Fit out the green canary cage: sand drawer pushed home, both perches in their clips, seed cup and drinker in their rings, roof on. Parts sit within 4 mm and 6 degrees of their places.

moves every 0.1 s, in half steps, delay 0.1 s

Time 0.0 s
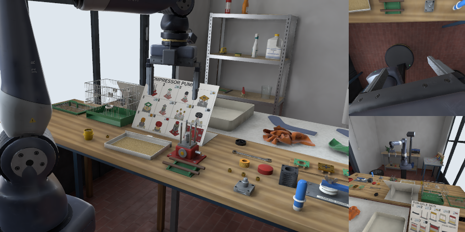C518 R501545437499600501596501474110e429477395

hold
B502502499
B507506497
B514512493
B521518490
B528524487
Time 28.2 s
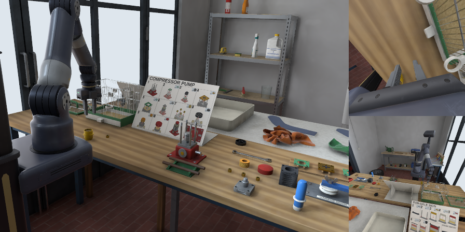C518 R401611595499600501573500568035e398488540

R580496427498564499500
R581496425500564500500
R581498425500564500500
R581500425498564499500
R580500427499562497500
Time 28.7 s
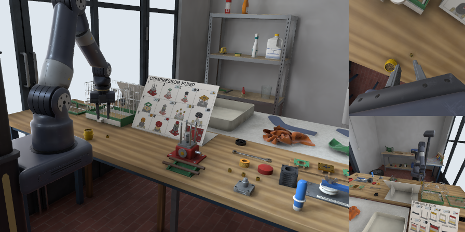C518 R423610575499600501599501515035e406484528

R580498427499564497500
R580498427498564499500
R580500427498562499500
R581500425499562497500
R580500427499562497500
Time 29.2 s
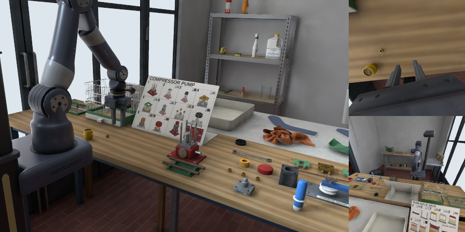C518 R444610555499600500590501457035e414482519

R579500429500562500500
R580500427500564500500
R582500425498564499500
R582500427498562499500
R579500429499562497500
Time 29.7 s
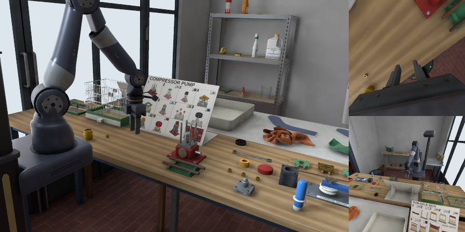C518 R465610535499600501550501413035e423483512

R582502427499564497500
R579502429498562499500
R579504429498562499500
R580504427498562499500
R577504430498560499500
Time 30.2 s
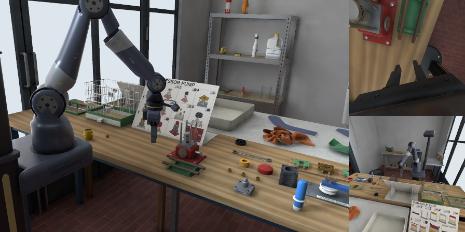C518 R487611516499600500492500400035e435487505

R571504436499556497500
R554504450499544497500
R538502466498530499500
R517500485500514500500
R506500494
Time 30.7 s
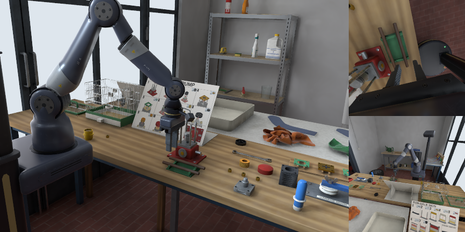C518 R503612501499600500449500414035e446493499

hold
hold
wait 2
R497500501
R497500503
R497500503
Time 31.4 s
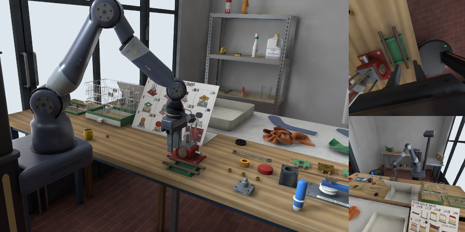C518 R504612500500600500448500415035e446493498

hold
hold
R506522500
R517548499
R521568500
R521572500499500497500
